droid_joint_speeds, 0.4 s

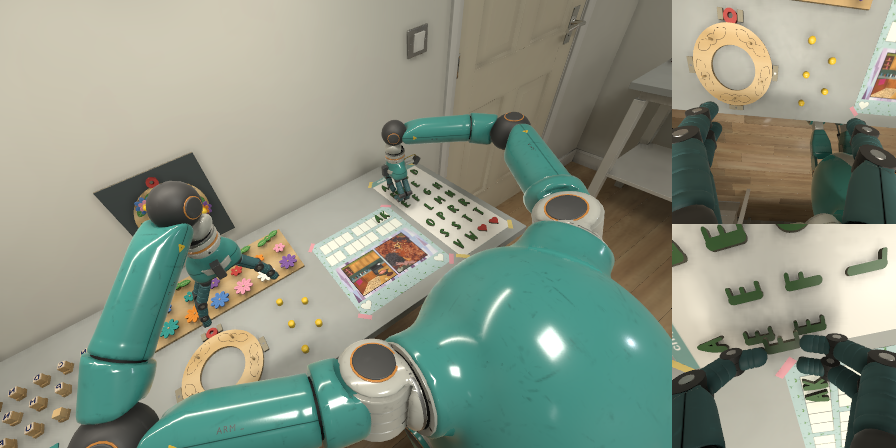R joints 109 67 -71 89 -86 90 59, 579 -238 28, 0 0 -100, -98 22 0, 27, tips 0 -24 129, 12 22 131, -12 19 130. L joints 106 101 -37 115 -60 115 -39, 385 338 236, 0 -1 -100, 0 -100 1, 126, tips 0 75 145, 12 -74 147, -12 -74 147. Torso joints 343. Base. Camera -43 298 717, 66 -30 -69, -55 -82 -17

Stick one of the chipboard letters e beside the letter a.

[0.10, -0.42, -0.01, 0.05, -0.06, 0.04, 0.47, 0.80, 0.000, 0.000, 0.000, 0.000, 0.000, 0.000, 0.000, 0.000, 0.000, 0.00, 0.00, 0.00, 0.00, 0.00, 0.00, 0.00, 0.00, 0.000, 0.000, 0.000, 0.000, 0.000, 0.000, 0.000, 0.000, 0.000, -0.001, 0.000, 0.000, 0.000]
